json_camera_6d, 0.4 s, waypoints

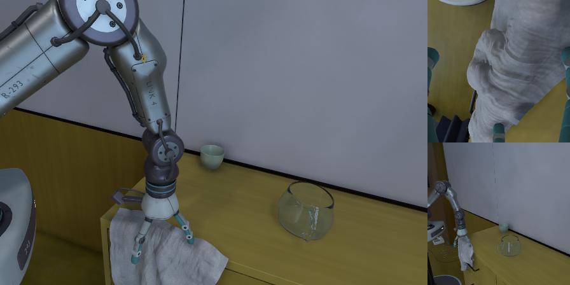R -122 209 543, -12 90 41, 49 -30 81, 119, tips 0 -69 123, 61 35 123, -61 35 122. Camera 1180, 13 -90 -41
{"arm": {"position": [-0.122, 0.209, 0.543], "rotation": [-0.861, -0.304, 0.409, 0.494, -0.304, 0.815], "gripper": 0.119, "thumb": [0.000, -0.069, 0.123], "index": [0.061, 0.035, 0.123], "middle": [-0.061, 0.035, 0.122]}}

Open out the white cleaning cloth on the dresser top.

{"arm": {"position": [-0.119, 0.207, 0.555], "rotation": [-0.897, -0.283, 0.340, 0.423, -0.324, 0.846], "gripper": 0.119, "thumb": [0.000, -0.069, 0.123], "index": [0.060, 0.035, 0.122], "middle": [-0.059, 0.034, 0.123]}}
